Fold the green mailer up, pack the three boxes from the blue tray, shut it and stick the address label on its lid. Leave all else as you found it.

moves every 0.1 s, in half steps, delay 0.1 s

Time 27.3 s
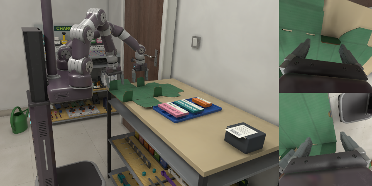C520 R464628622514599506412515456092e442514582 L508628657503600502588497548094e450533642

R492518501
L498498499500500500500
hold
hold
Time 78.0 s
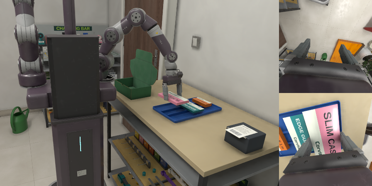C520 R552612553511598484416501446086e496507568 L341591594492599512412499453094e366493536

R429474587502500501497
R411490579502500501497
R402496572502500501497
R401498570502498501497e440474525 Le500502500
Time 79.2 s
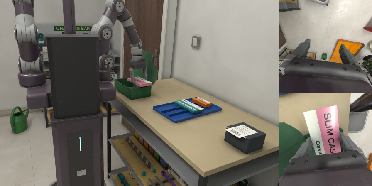C520 R503609608512598483416500445086e467497587 L341591594492599512412499453094e366493536

R447510581
R463510555
hold
R496500505
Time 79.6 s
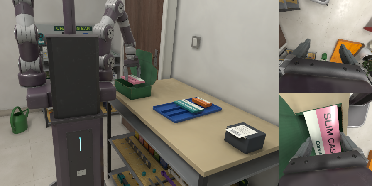C520 R495611620511598484417500445086e467499594 L341592594493599512412499453094e366493536

R498498499
hold
hold
hold
R501500498
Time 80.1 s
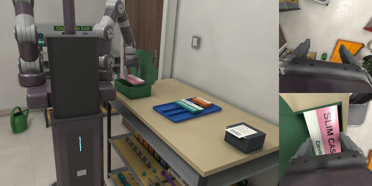C520 R494611620511598484416500445086e467499594 L341592594493599512412499453094e366493536

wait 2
R498498499
hold
R497502503
R495516525
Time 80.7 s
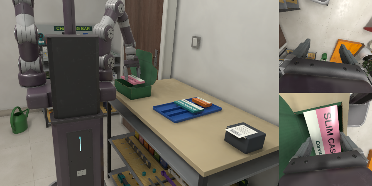C520 R495611621511598484416500445086e467499594 L341591594493599512412499453094e366493536

R495536543
R497562534
R500582516
R500584503
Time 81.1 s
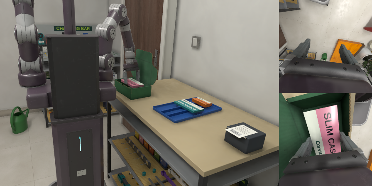C520 R494624627511598483416500445086e472507607 L341592594493599512412499453094e366493536

R498574499
R498550496
R498526499
R498510499
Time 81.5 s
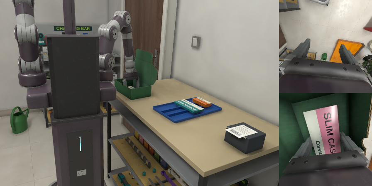C520 R494635627511598484416500445087e476514614 L341591594493599512412499453094e366493536

R498508499500500500510
hold
hold
hold
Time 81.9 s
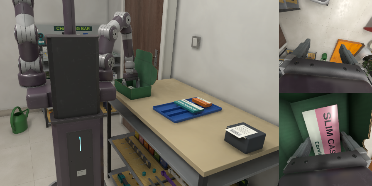C520 R494636627510598483417500445094e476514614 L341592594493599512412499453094e366493536

hold
hold
R500478500
R501450498
R501426498
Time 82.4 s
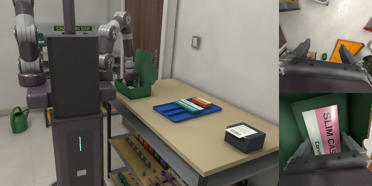C520 R494633627511598484417500445094e474511611 L341592594493599512412499453094e366493536

R500412497
R501408493
R509412484500500500500
R533436452
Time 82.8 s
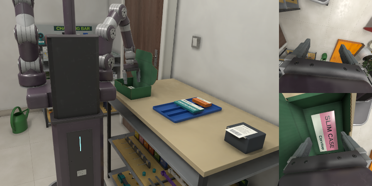C520 R494615626511598484417501445094e468500598 L341592594493599512412499453094e366493536

R557462417
R568484398
R567498391
R562504387
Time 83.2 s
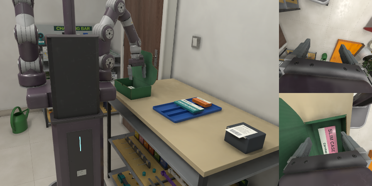C520 R507608609510598485417500445094e470497586 L341591594493599512412499453094e366493536

R559504387
R568504395
R580504406
R596504419
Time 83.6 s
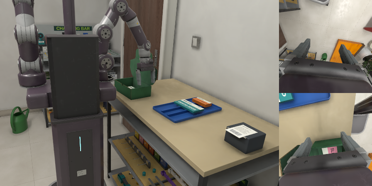C520 R521609587510599486417500445094e477498580 L341592594493599512412499453094e366493536

R607504433
R613504444
R617502450
R618504454
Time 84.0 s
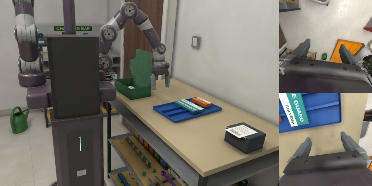C520 R545611574509598486416500445094e494504576 L341591594493599512412499453094e366493536

R619506459
R620508461
R613516463498502496500
R583532471
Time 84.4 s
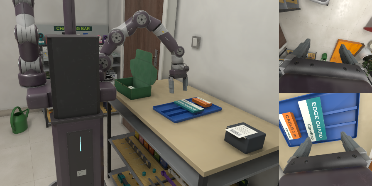C520 R571612566509598485416500445094e511517573 L342591594493599512412499453094e366493536

R551544483
R522530493
hold
R498498499
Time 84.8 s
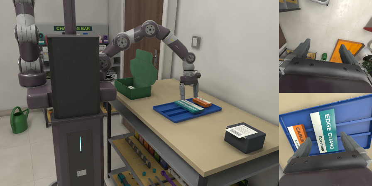C520 R581620563510598485416500446094e517524572 L342591594493599512412499453094e366493536

hold
R500502500
R498512499
R497520500
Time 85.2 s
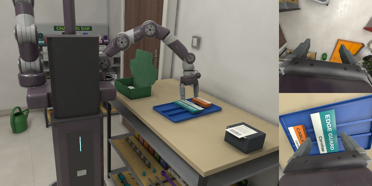C520 R581620563511598485416501446094e517524572 L341591594493599512412499453094e366493536

R496524499499500502500
R498524499
R498526499
R497528500
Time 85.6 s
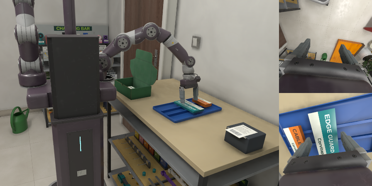C520 R581626563510598484416500446094e519528572 L341591594493599512412499453094e366493536

R497526500
R499522502
R497512500
R497502500500500500497
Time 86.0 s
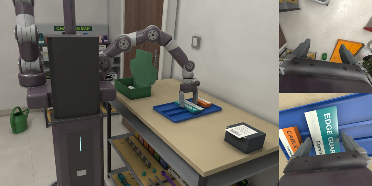C520 R581632563510598484416500446094e521530572 L342591594493599512412499453094e366493536

hold
R499496502498500499497
R499496502498500499497
hold
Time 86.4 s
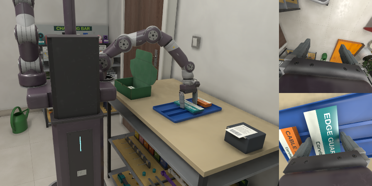C520 R581632563510598484416500446091e521530572 L341591594493599512412499453094e366493536

R497498500500500500497
hold
R497498500500500500497
hold
R497498500501500498497
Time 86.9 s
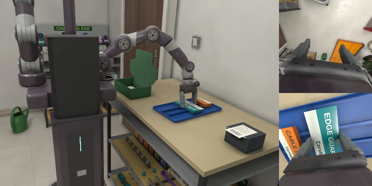C520 R581632563510598483416500446084e521530572 L341591594493599512412499453094e366493536

R497498500501500498497
R497498500500500500497
R499498502500500500497
R500498500500500500497
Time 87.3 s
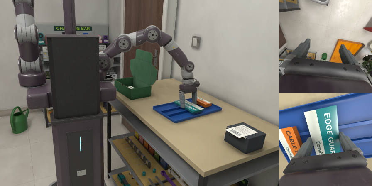C520 R580632563510598484416500446083e521530572 L341591594493599512412499453094e366493536

R500498500500500500497
R497498500500500500497
R497498500500500500497
R497498500500500500497
R499484502500500500497
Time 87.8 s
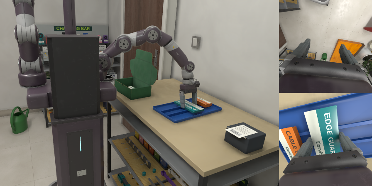C520 R581632562510598484416500446083e521530572 L341591594493599512412499453094e366493536

R499460502501500498497
R494436500501500498497
R487420500500500500497
R463422497500500500497
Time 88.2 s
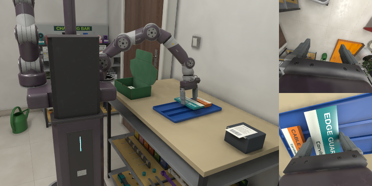C520 R580622563511598484416500446083e516523572 L342591594492599512412499453094e366493536

R423440495500500500497
R393460496502500501497
R381476501500500503497
R380486511499500502497
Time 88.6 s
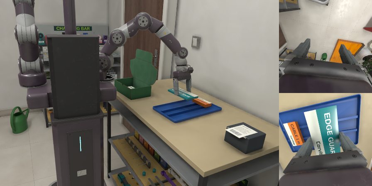C520 R563611561511598485416501446083e501508571 L341591594492599512412499453094e366493536

R381490525499500502497
R386494542500500503497
R388498554
R393500564
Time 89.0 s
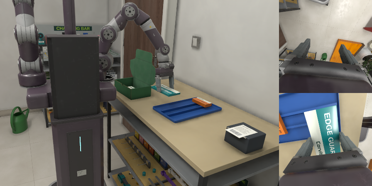C520 R539609567511598484416501445083e483500574 L341591594492599512412499453094e366493536

R398500571
R407500578
R419500589
R431502599503500503500
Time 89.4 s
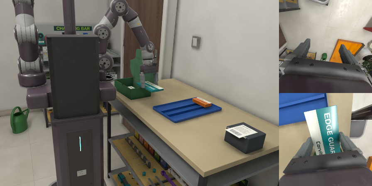C520 R517609583511598483416500446083e470497579 L341591594492599512412499453094e366493536

R440502607
R442502608
R438504607503498503500
R440508598
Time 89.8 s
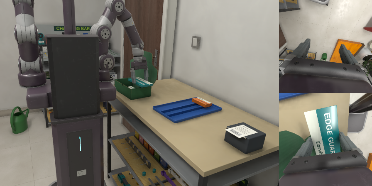C520 R504609605512598483416500445083e467497586 L341591594492599512412499453094e366493536

R447512581
R462510554
R484504525
hold
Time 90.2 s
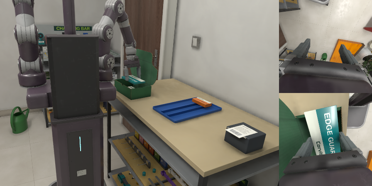C520 R495611619511598483417500445083e466499593 L341592594493599512412499453094e366493536

hold
hold
R498516527
R496536551
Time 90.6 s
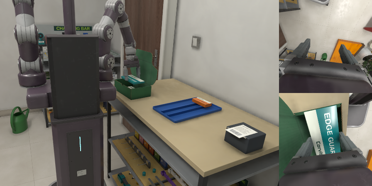C520 R495611620511598484417500445083e467500595 L341591594493599512412499453094e366493536

R498556540502500501500
R500568516
R500568500e528534550 Le500502500
R497558497
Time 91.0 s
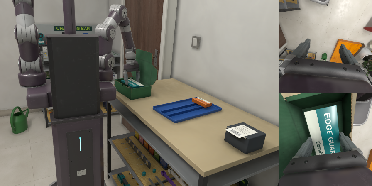C520 R494624627510598484417499445083e473508607 L341592594493599512412499453094e366493536

R498540499
R498524499
R498510499
R498504499500500500510
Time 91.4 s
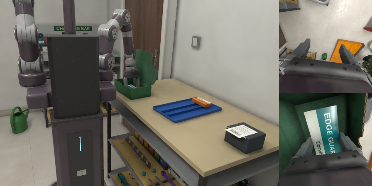C520 R494632627510598484416500445084e475511612 L341591594493599512412499453094e366493536

hold
R500502497
hold
hold
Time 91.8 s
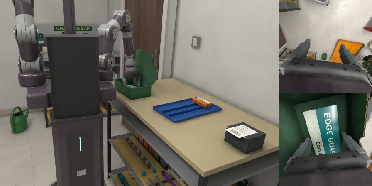C520 R494633627510598484416500445094e475512612 L341592594493599512412499453094e366493536

hold
hold
R498488499
R497472500
R498444499
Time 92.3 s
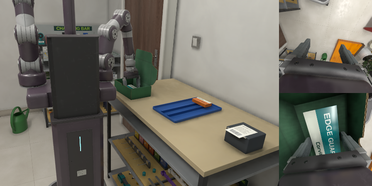C520 R494631626510598484416500445094e474510610 L341592594493599512412499453094e366493536

R500420497498500499500
R501408493497500497500
R508412488
R530436455498500496500
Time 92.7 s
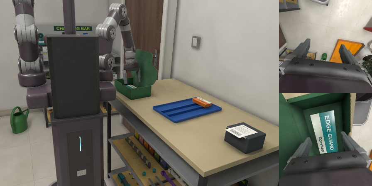C520 R494614626512598484417501445094e468500598 L341592594493599512412499453094e366493536

R556464419497502495500
R564486397495502496500
R561498389495500496500
R553504385495500493500
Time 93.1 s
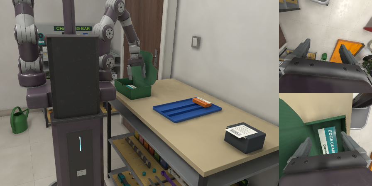C520 R506608609513598483416502445094e469497586 L341591594493599512412499453094e366493536

R550504382495500493500
R558502389494500495500
R571500398494500495500
R588500409494500495500
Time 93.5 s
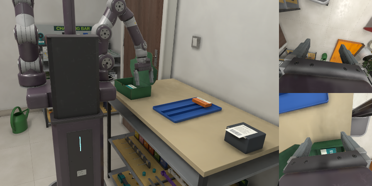C520 R519609586516597481416503445094e473497579 L341592594493599512412499453094e366493536

R597500420494502492500
R607498436494502492500
R615498454495500493500
R623500473495500493500
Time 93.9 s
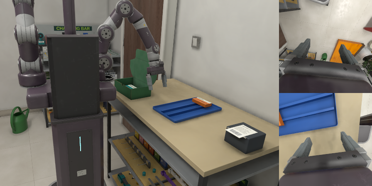C520 R540609571519596479416505446094e487501576 L341591594493599512412499453094e366493536

R625500489495500493500
R626500503495500493500
R624500511495500493492
R623502519495500493500
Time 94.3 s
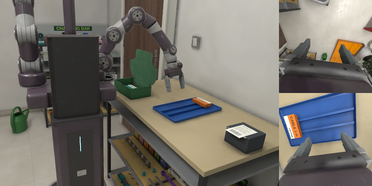C520 R568610570522595476416506446094e504511578 L341591594493599512412499453094e366493536

R622504523497500492486
R623508526
R615516525498500493500
R587532519497500492500
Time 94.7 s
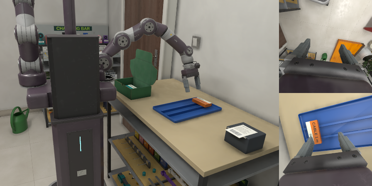C520 R594612575524594474416507446079e520529582 L342591594493599512412499453094e366493536

R552544510
R523530504
hold
R499498502
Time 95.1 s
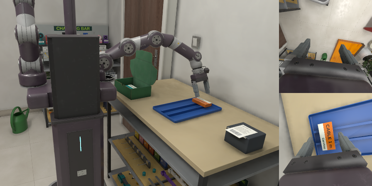C520 R604619577526593473416508446079e525538583 L342591594493599512412499453094e366493536

hold
hold
hold
R498506499500500500497
